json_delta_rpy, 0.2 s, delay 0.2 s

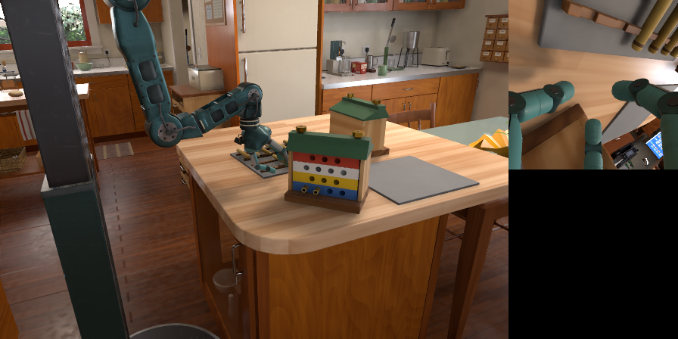R 472 -3 970, 62 -10 -78, 77 -8 63, 43, tips 0 -30 153, 26 15 153, -26 15 153. Base. Camera -23 -971 1377, 36 86 -37, 92 -40 -3

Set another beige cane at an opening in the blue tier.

{"arm": {"position": {"x": 27.4, "y": 28.6, "z": 6.2}, "rotation": {"roll": 5.0, "pitch": 6.3, "yaw": -12.5}}}
